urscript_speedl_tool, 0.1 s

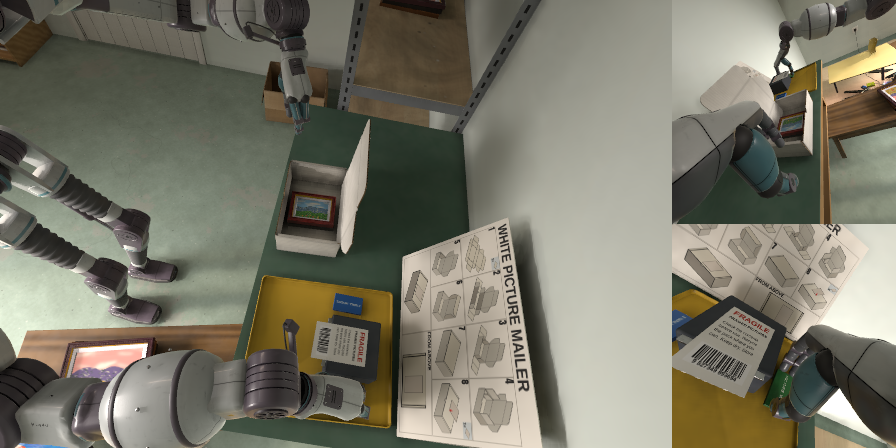R 94 810 53, 1 100 1, 98 -1 -22, 49, tips 21 20 153, 30 89 154, 6 90 154. L -29 686 716, 3 100 -8, -36 9 93, 33, tips 22 -21 153, 22 -94 154, 8 -54 92. Base. Camera 1692, 11 86 50, 99 -12 0

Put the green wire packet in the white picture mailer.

speedl(in_tool([0.001, -0.011, 0.001, 0.00, 0.00, 0.00]), a=5) # right
rq_move(182) # right
set_thumb([0.003, 0.013, 0.007]) # right
set_index([0.000, 0.000, 0.000]) # right
set_middle([0.000, 0.000, 0.000]) # right
speedl(in_tool([0.000, 0.000, 0.000, 0.00, 0.00, 0.00]), a=5) # left
rq_move(185) # left
set_thumb([0.000, 0.000, 0.000]) # left
set_index([0.000, 0.000, 0.000]) # left
set_middle([0.000, 0.000, 0.000]) # left
set_base([0.000, 0.000, 0.00])
